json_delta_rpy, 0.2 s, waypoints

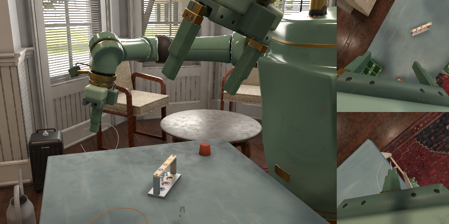R 605 -207 925, 19 -8 -98, -42 -91 0, 0. L 479 234 1134, 38 -20 -90, -89 -34 -30, 110. Camera 653 650 1219, -27 -92 -29, -96 28 0

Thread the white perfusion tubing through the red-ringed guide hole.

{"right": {"position": {"x": -1.4, "y": 2.7, "z": 4.8}, "rotation": {"roll": 0.4, "pitch": 1.5, "yaw": -0.5}}, "left": {"position": {"x": 0.0, "y": 0.1, "z": 0.0}}}
